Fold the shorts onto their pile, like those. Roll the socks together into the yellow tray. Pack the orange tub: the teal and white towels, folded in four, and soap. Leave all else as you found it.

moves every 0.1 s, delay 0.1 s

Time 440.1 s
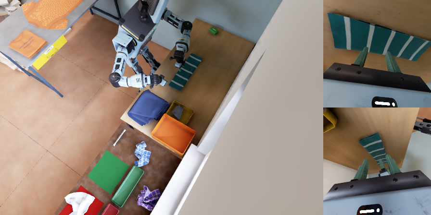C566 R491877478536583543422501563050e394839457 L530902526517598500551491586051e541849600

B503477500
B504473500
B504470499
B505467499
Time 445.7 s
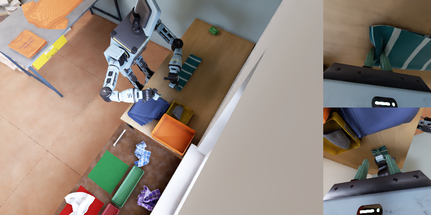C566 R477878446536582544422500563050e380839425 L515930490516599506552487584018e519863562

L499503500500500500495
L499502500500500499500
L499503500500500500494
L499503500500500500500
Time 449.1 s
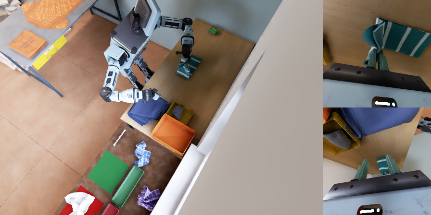C566 R477878446536582544422500563050e380839425 L540891528504599487554508584007e542848609

L514505522493501504500
L514508521493501504500
L513509521493501505500
L513509521493501505500
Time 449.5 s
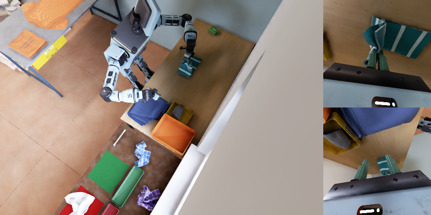C566 R477878446536582544422500563050e380839425 L546893537497597478555520581007e541851624

L514508522493500504500
L514507522493500504500e492501529
L513509521493501505500
L512513519494501504500
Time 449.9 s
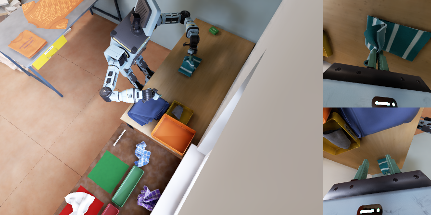C566 R477878446536582544422500563050e380839425 L552897547491594468554532578007e538853637

L510517517494501504500
L510518516494500503500
L510519516494500503500
L510518516494501504500
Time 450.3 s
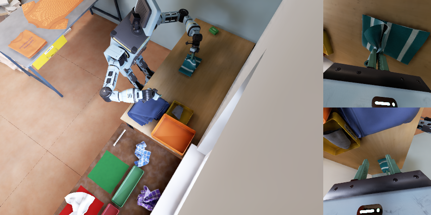C566 R477878446536582544422500563050e380838425 L557904554485590460552542574007e534856646

L509518515494501504500
L509518515495500503500
L509517515495500503500
L506510509
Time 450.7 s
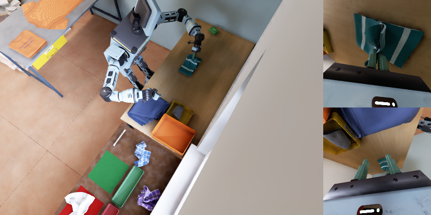C566 R477878446536582544422500563050e380838425 L561912561480586453550550570007e531859652

L502504503
hold
hold
hold
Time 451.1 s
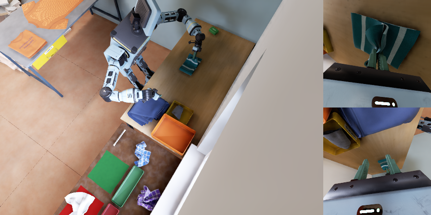C566 R477878446536582544422500563050e380838425 L562914563479585451550552569007e530860653

hold
hold
hold
L502502503497501502500
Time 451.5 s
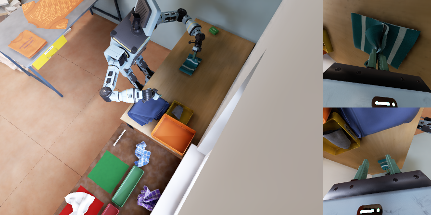C566 R477878446536582544422500563050e380838425 L562914563479585451550552569007e530860653

L504505507495501503500
L505507509494501504500
L505506509494501503500
L505505509494501503500
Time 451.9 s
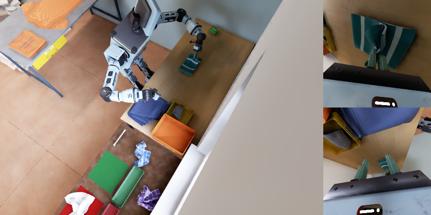C566 R477878446536582544422500563050e380838425 L564916565474580446549559565007e529861654

L505505508494501503500
L505506508495500504500
L505506508495500504500
L505507508494501503500
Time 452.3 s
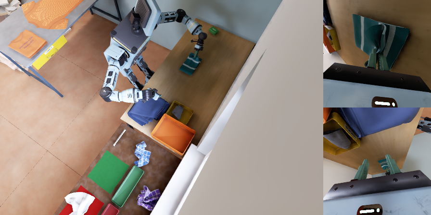C566 R477878446536582544422500563050e380838425 L566918569470574440546566559007e528863655

L504507507494501503500
L503506506494501503500
L503506506494500504500
L504507506494500504500
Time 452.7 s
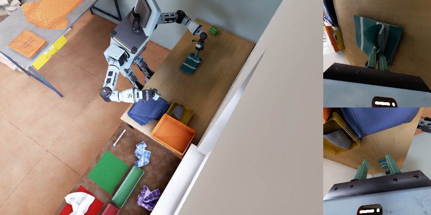C566 R477878446536582544422500563050e380838425 L568921572466567434543574552007e527866654

L504506505495501503500e502504495
L502504503497501502500
hold
hold
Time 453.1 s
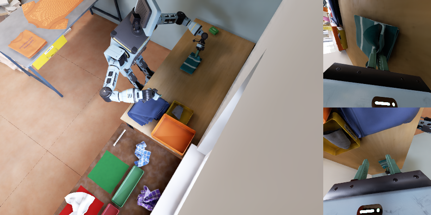C566 R477878446536582544422500563050e380839425 L569923574462561431540578547007e528868652

hold
hold
hold
L500500501
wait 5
L500500500500500500505
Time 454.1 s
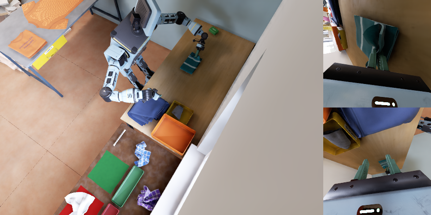C566 R477878446536582544422500563050e380839425 L569923574462562431540578548007e528868652

L501500500500500500508
L501499500
L500499500500500500507
L500499501
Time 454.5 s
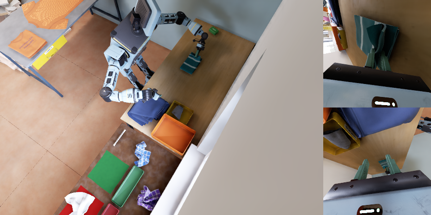C566 R477878446536582544422500563050e380839425 L570923574462562431540578548021e528868652

L501499501
L504500505
L506501509
L507501512
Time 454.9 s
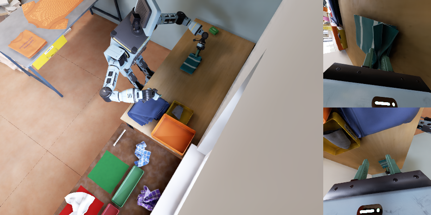C566 R477878446536582544422500563050e380839425 L571923576463562431540578548022e528868652

L507501512
L507500511
L507499511501499500503
L508491513504499498500
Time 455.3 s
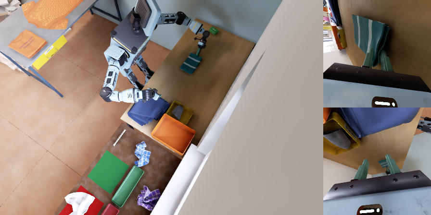C566 R477878446536582544422500563050e380839425 L574923581463562431540578548022e528868652

L509483514507499496503
L509478513508499495500
L507480512508499495500
L505488508
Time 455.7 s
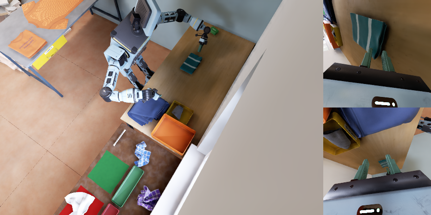C566 R477878446536582544422500563050e380839425 L578916586468571437544570556028e528863655

hold
hold
L500500499
hold
hold
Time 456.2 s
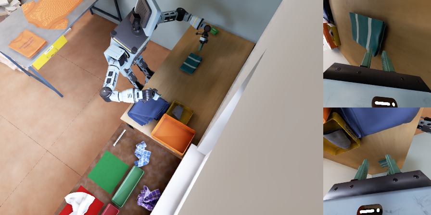C566 R477878446536582544422500563050e380839425 L579914588469573438545568558028e528861657

hold
L499499499
hold
L500500500
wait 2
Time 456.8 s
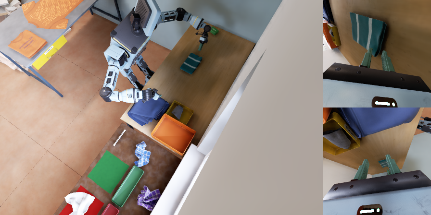C566 R477878446536582544422500563050e380839425 L578914588469573438545568558028e528861657

L493498490506500497503
L486496479511499493507
L483495475512499492500e501488504
L484495475512499493503
